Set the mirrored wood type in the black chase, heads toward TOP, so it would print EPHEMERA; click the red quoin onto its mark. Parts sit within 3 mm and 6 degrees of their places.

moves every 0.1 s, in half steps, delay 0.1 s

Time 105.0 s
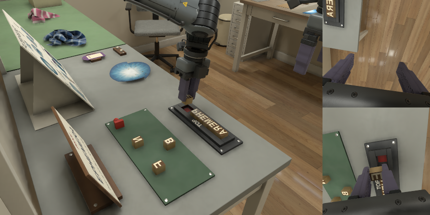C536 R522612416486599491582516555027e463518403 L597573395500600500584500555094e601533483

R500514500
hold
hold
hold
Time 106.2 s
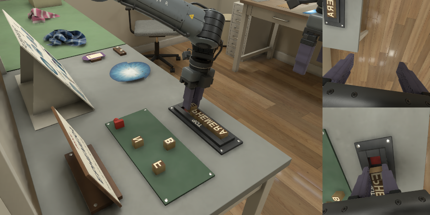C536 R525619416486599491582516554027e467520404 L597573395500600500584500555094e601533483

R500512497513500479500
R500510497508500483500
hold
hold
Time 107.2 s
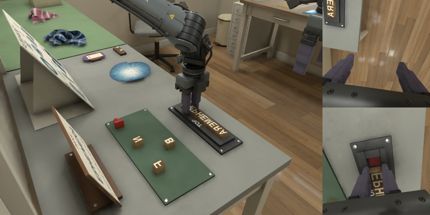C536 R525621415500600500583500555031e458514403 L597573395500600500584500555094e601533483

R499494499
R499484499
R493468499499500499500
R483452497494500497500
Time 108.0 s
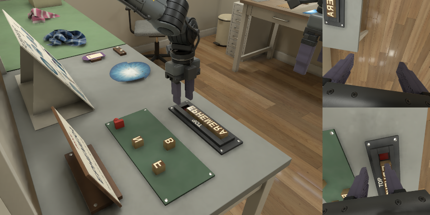C536 R516611414506599491584500554037e444503404 L597573395500600500584500555094e601533483

R424494483475502483500e438440531
R421494483475502483500e451452535
R407494483470502482500e460462534
R394494479466502480500
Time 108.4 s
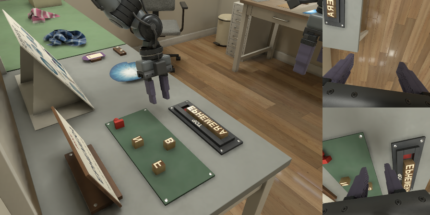C536 R498609411517595474585500553037e429490412 L597573395500600500584500555094e601533483

R388494479466502480500
R391498479469502483500
R411514482477500486500
R438530486486500492500
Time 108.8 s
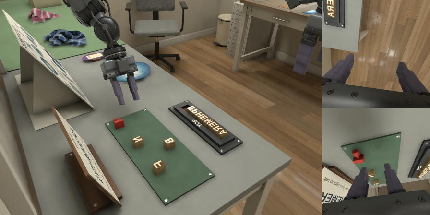C536 R474608406529583452586500552037e424485417 L597573395500600500584500555094e601533483

R466530489493502496500
R486524494
R496512496
R499504499
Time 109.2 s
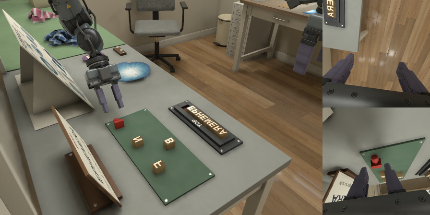C536 R465614404532579447586499551037e424490421 L597573395500600500584500555094e601533483

hold
R500500500
R503502497
R507516490
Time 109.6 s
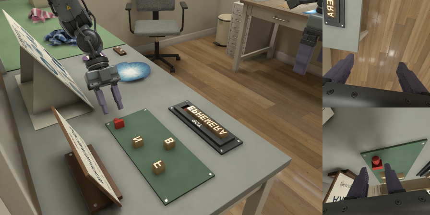C536 R465614404532579447586500551037e424490421 L597573395500600500584500555094e601533483

R511528483
R514528483
R511522486500500500463
R503512492
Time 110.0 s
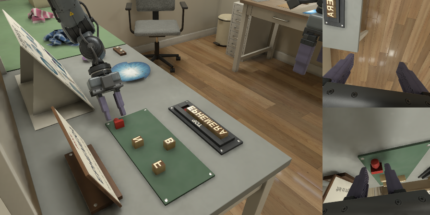C536 R467619401532579447586500551037e426494422 L597573395500600500584500555094e601533483

hold
hold
R500500500
hold
hold
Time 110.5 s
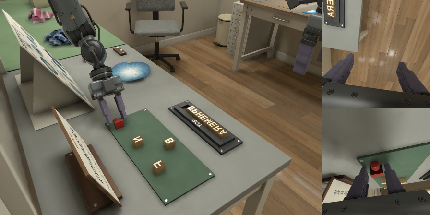C536 R468620400532579447586500551037e426495422 L597573395500600500584500555094e601533483

hold
hold
hold
R500496500
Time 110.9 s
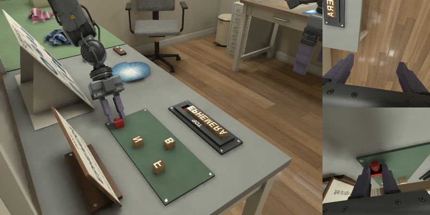C536 R468620400532579447586500551027e426495422 L597573395500600500584500555094e601533483

R500486500
R500476500503502503500
R504468504520506511500
R511466508535512518500
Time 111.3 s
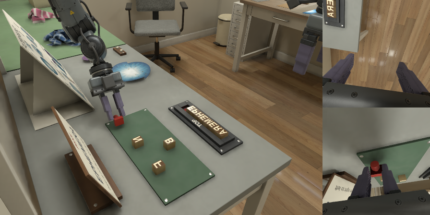C536 R468617400529581449587500550027e425492420 L597573395500600500584500555094e601533483

R516474510544514521500
R520488517547514521500
R520492517547514521500
R518492516547514521500
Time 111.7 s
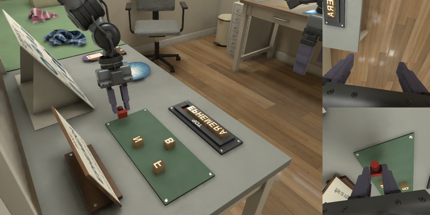C536 R472612403512596476591499541027e425479411 L597573395500600500584500555094e601533483

R518496516548514520500
R518498516550516518500e531538474
R520498517552518518500
R527500518564520518500
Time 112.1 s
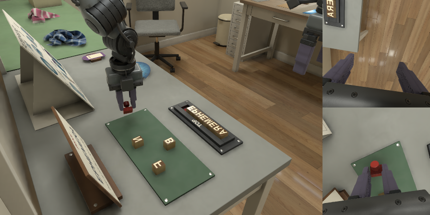C536 R476611406497599511595499530026e429482406 L597573395500600500584500555094e601534483

R531502525575522518500
R533502524569520515500e595586464
R528506520557518511500e599564460
R523510514551516508500e606558464
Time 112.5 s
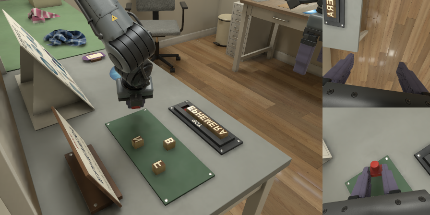C536 R482612411492581558599499515026e445499400 L597573395500600500584500555094e601534483

R520510511544512507500e609552473
R513508507528508503500e585534483
R504508501516506501500e561520490
R499512504513504501500e555518493
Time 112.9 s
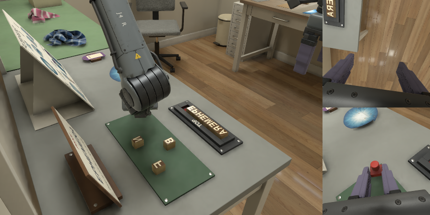C536 R485614413495562578600500506026e467510394 L597573395500600500584500555094e601533483

R501512507513502501500e562520494
R503512506511502500500e566522498
R497512514514506503500e578528510
R496512510514506503500e588536520
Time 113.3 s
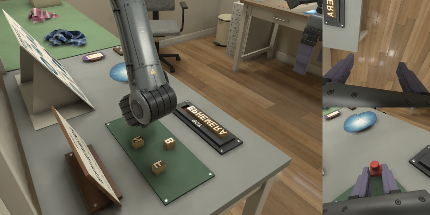C536 R485616415497554584600500503026e480514393 L597573395500600500584500555094e601533483

R506514489e576530522
R508518483500498500500
R501520493499498499500
hold
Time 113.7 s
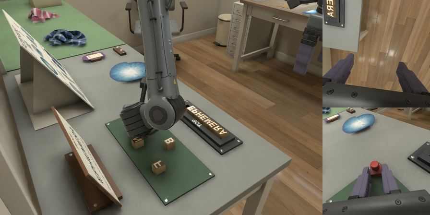C536 R486620413498550586600500502026e496520397 L597573395500600500584500555094e601534483

hold
hold
hold
R499500501501500501510
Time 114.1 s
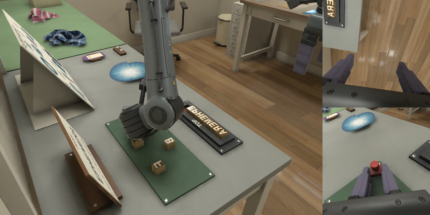C536 R486621414498550586600500502026e496521397 L597573395500600500584500555094e601534483

hold
hold
hold
hold
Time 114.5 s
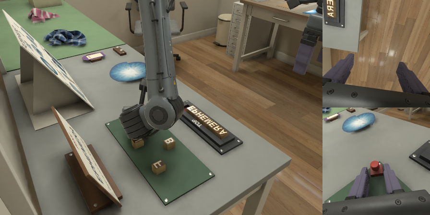C536 R486621414498550587600501502037e496521397 L597573395500600500584500555094e601534483

hold
R500498497
R500492489
R499488484497502500500e483480480
R499486484490502499500e453466468
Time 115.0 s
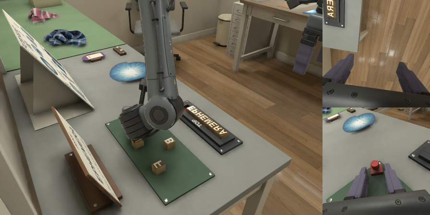C536 R486620412498550587600501502036e496520397 L597573395500600500584500555094e601534483

R497486486486500500500e426454466
R499484482483498500500e411450470
R501486482480498500500e407448478
R501488490473500499500e391446490
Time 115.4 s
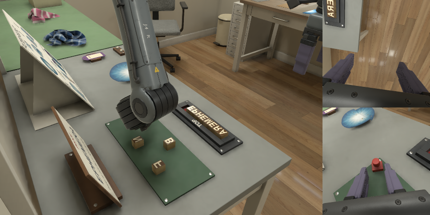C536 R485617409498560580600501502036e482511390 L597573395500600500584500555094e601533483

R501492501469500497500e384446509
R500492506465500499500e395454520
R503492506465500499500e410458526
R500490506460500497500
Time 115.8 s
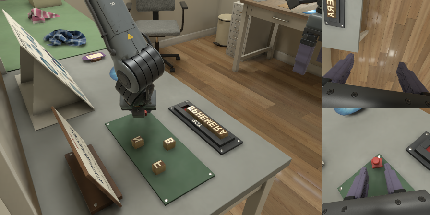C536 R485615409498578563600501502036e458500391 L597573395500600500584500555094e601534483

R499490510448500499500
R499488516436500499500
R503486520436500496500
R503486523443500497500
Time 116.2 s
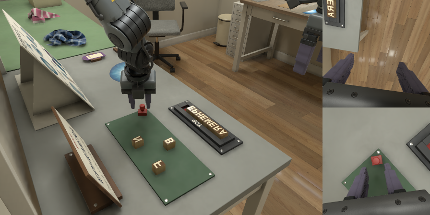C536 R485612411499597526600501502036e441489397 L597573395500600500584500555094e601534483

R501496516462500499500
R499508510479500499500
R499510504
hold
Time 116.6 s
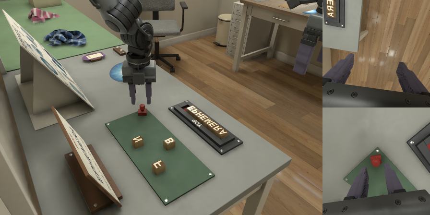C536 R485612413500600500600500502036e434485402 L597573395500600500584500555094e601534483

R501502501500500500500
hold
hold
R500518500
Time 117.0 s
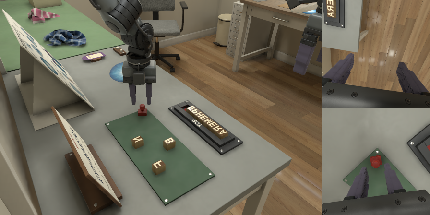C536 R486612414500600500600500502036e434485402 L597573395500600500584500555094e601534483

R501540499500498500500
R503544500
R501532499500498500463
R499518499
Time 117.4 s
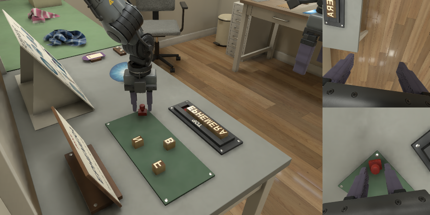C536 R486620413500600500600500503036e437490402 L597573395500600500584500555094e601534483

hold
hold
hold
hold
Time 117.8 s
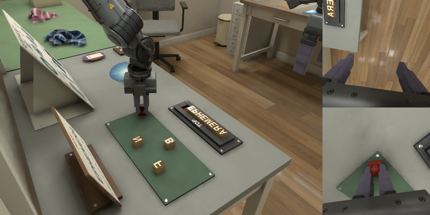C536 R486621413500600500600500503016e438492402 L597573395500600500584500555094e601534483

hold
R500490500
R500478500
R503464500499488499500
R507454501499472499500
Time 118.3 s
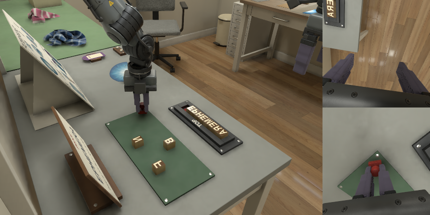C536 R486619413500600500600500503016e437490402 L597573395500600500584500555094e601534483

R518456504501446499500
R530468507503422497500
R535480510503408497500e511500486
R534490511503406497500e518508484
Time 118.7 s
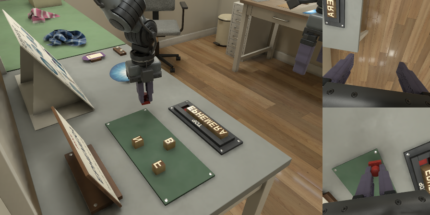C536 R490610414502600501591498542016e435485401 L597573395500600500584500555094e601534483

R534496508503406497500e521514484
R533498510504404496500e524518487
R531500508504404499500e528520483
R530500510504406499500e535522482
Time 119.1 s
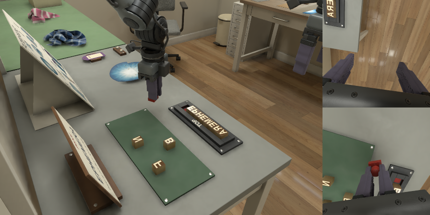C536 R497608416502600505540495592016e439488398 L597573395500600500584500555094e601534483

R528500508504406501500
R527500507504406501500
R527500507504406501500
R527500507503404503500
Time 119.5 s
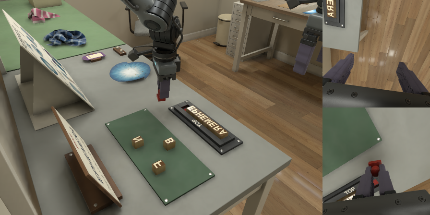C536 R503608418497600508469491595016e447493394 L597573395500600500584500555094e601534483

R528500506503404503500e559524477
R528500506504406504500e562520474
R530500504501406504500e565520477
R531502506500406506500
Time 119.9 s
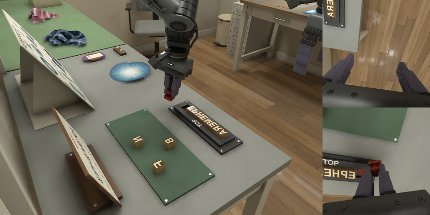C536 R510608420490599506414488549016e459498389 L597573395500600500584500555094e601533483

R534504506500406506500
R537508506500408506500
R530516504499420504500
R523524503499434501500
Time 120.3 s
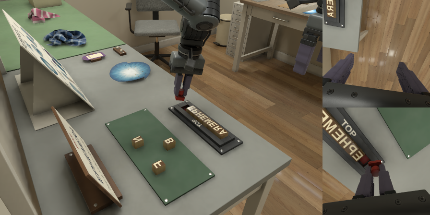C536 R517609421484599497403484479016e475503385 L597573395500600500584500555094e601533483

R513524501499456501500
R506520500500476500500
R500512500
R500504500500498500500
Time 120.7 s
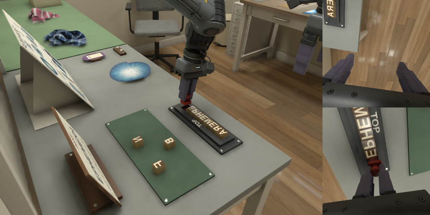C536 R521614421486598490417483447016e481506386 L597573395500600500584500555094e601533483

hold
R500500500
hold
R500506497
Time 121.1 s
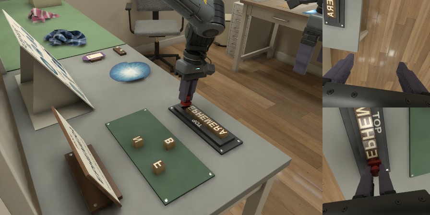C536 R521615421486598490418483446016e481506386 L597573395500600500584500555094e601533483

R506512494
R506514494
R504512496
R503508500
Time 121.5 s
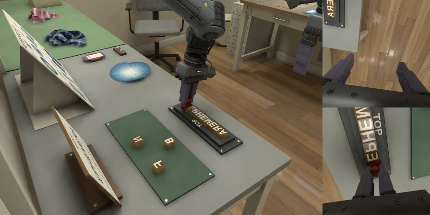C536 R521617420486598490418483446016e482506386 L597573395500600500584500555094e601533483

R506504503501500499500
R504504504507500493500
R499506501513500484500
R497510500513500482500
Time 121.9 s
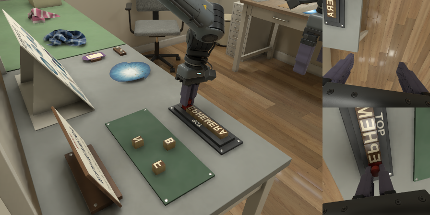C536 R522619420488599492417485445016e481506386 L597573395500600500584500555094e601533483

R497508500510500482500e459476496
R499504499507500487500
hold
hold
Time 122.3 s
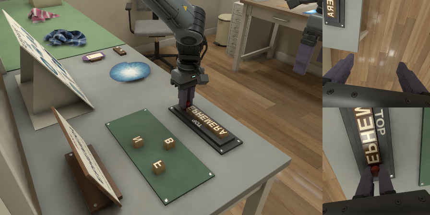C536 R521620420500600500417500445016e472502385 L597573395500600500584500555094e601534483

R500508500
R500516500
R500522500
R500528500
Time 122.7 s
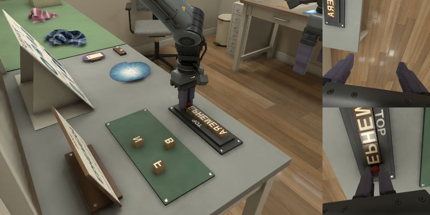C536 R521621420500600500417501445016e472502385 L596573395500600500584500555094e601533483

R500532500
R499532501
R500532500
hold
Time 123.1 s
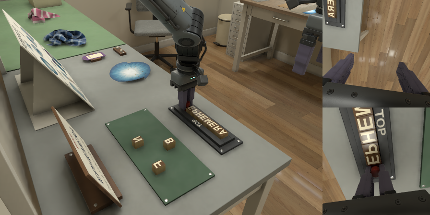C536 R521621420500600500417500444016e473502386 L596573395500600500584500555094e601533483

R503500503500500500500 L503500503
hold
hold
hold
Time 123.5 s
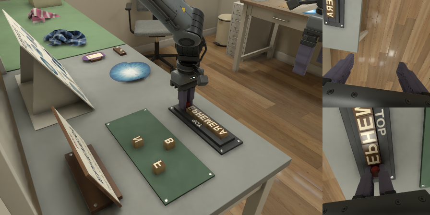C536 R521621420500600500417500445016e472502385 L597573395500600500584500555094e601534483

hold
R503500503501500499509
hold
hold
hold
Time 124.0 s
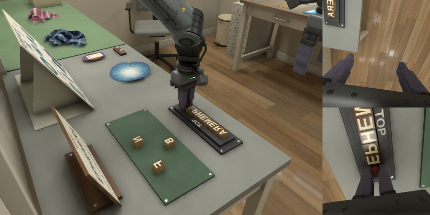C536 R521621420500600500417500445016e472502386 L597573395500600500584500555094e601534483

R503496503
R503494503500500500509
R503490503500500500509
R503486503500500500509
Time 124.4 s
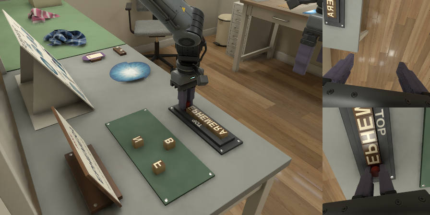C536 R521621420500600500417500445017e472502386 L597573395500600500584500555094e601534483

R503488503501500499509
R504492501501500499509
hold
hold
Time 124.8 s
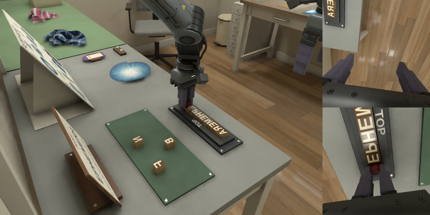C536 R521620420500600500417500445018e472501385 L597573395500600500584500555094e601534483

R504498501499500499510
R504498501499500499509
R499498501
R497490500
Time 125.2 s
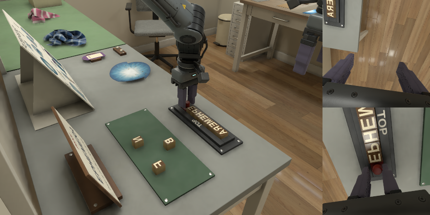C536 R522619421501600500417500445028e472501385 L597573395500600500584500555094e601534483

R499478499
R501456496
R506436492500500500540
R513420473500500500540
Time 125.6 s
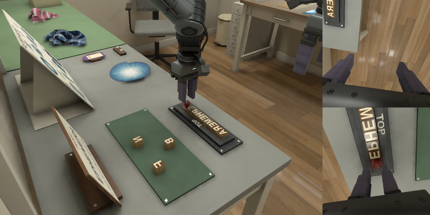C536 R522612420501600500417500445027e470499384 L597573395500600500584500555094e601534483

R524414453501500501540e500448475
R535420433501500501540
R539428426500500500540
R534440435500500500540
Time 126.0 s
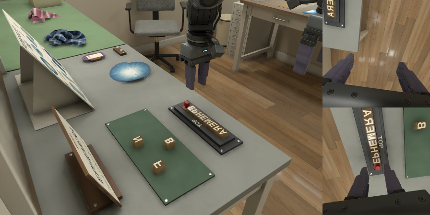C536 R528594409501600500417501445042e469488380 L597573395500600500584500555094e601533483

R527454448501500501540
R520470463501500501530
R511482477
R504492490
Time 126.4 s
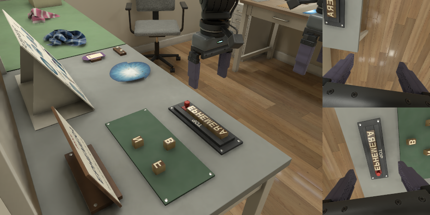C536 R533585399501600501417501445094e470482377 L597573395500600500584500555094e601533483

hold
hold
hold
hold
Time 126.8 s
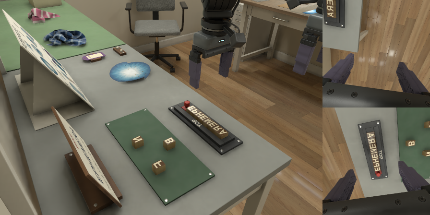C536 R533584398500600501417501445094e471481377 L597573395500600500584500555094e601533483

hold
hold
hold
hold
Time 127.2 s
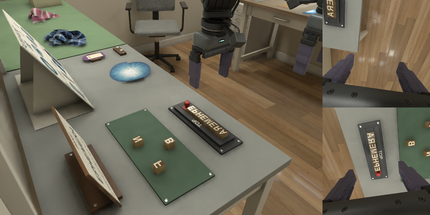C536 R533584398500600501417501445094e471481377 L597573395500600500584500555094e601533483

done
